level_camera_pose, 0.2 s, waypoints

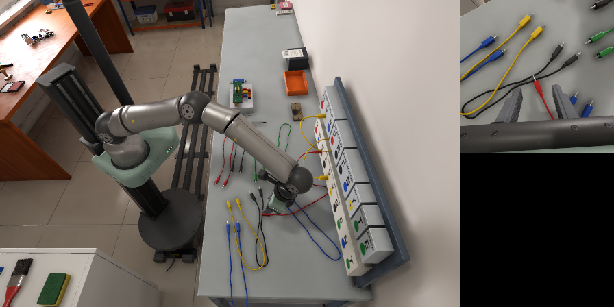R 54 818 402, -34 93 15, 42 1 91, 46. Base. Camera 1710, -8 79 61, 99 10 0
R513705351466593515542501591046 B500500500

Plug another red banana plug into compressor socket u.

R514706350466593516544500590046
